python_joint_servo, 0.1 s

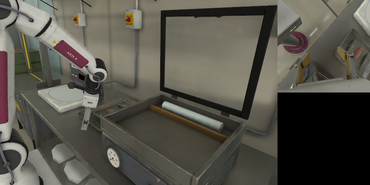R joints 0 3 129 32 53 14, 351 116 197, -1 43 -90, 58 74 34, 108. Camera 6 -580 613, 66 66 -36, 71 -70 2
arm.servo_j([0.007, 0.059, 2.255, 0.562, 0.929, 0.243])
arm.gripper.move(0.108)

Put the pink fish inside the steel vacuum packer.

arm.servo_j([-0.025, 0.160, 2.162, 0.707, 0.939, 0.361])
arm.gripper.move(0.100)
